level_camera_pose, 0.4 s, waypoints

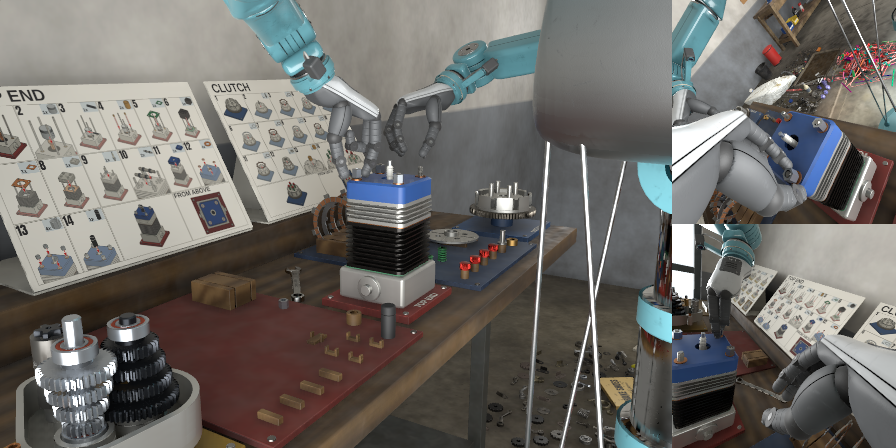R 133 129 1097, -14 86 -49, -98 -19 -5, 21, tips 15 29 125, 21 65 125, 4 65 125. L 26 138 921, -1 100 0, -85 -1 -52, 11, tips 16 -28 124, 16 -65 126, 7 -44 69. Base. Camera 340, 0 23 97, 100 1 0
R533532524486586451402481495021t500500500i500500500m500500500 L507534480499600500415499448011t500500500i500500500m500500500 B500500500

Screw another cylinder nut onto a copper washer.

R533532524486586452402481495021t501501500 L508534480500600500472500404012t500499500i499500500m499499504
